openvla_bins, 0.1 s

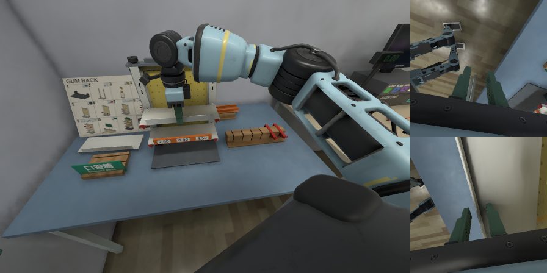R -89 -66 481, 1 73 69, -13 -68 72, 28. L -336 197 199, 23 69 69, -27 -64 72, 28. Base. Head -29 43. Camera 522, 0 -73 -69

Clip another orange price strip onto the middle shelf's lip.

128 126 126 128 128 128 64 128 128 128 128 128 128 64 128 128 128 128 128
